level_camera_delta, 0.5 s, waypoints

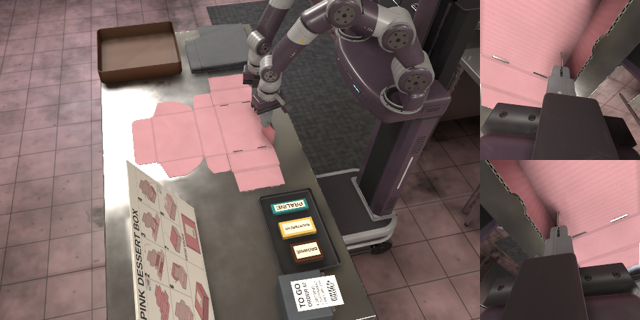R 67 1021 1177, -1 100 -1, -100 -1 5, 2. L 96 1019 1048, -1 100 1, 88 1 47, 2. Base. Camera 1086, 1 76 65, 100 -1 0

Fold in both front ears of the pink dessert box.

R463507523501594498498 L475507462500405498498 B500500500
